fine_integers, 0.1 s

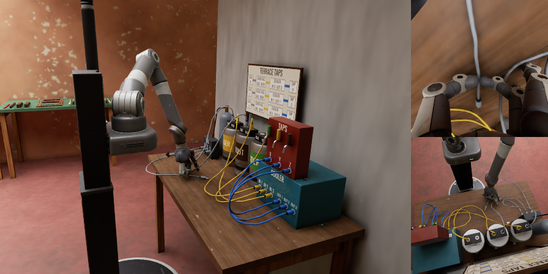R 404 202 14, 20 -2 -98, 64 76 11, 0, tips 0 -13 158, 30 97 175, 0 10 161, -30 91 178. Base. Camera -150 -1258 696, 40 87 -28, 91 -41 2
40445,20245,1400,10156,27682,724,0,0,-1349,15838,3034,9725,17547,0,960,16116,-3034,9133,17764,0,0,0

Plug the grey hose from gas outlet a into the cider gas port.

40002,20495,613,10086,27777,658,0,0,-197,15088,3034,9441,17622,0,-989,14816,-3034,9334,17664,7,0,-5
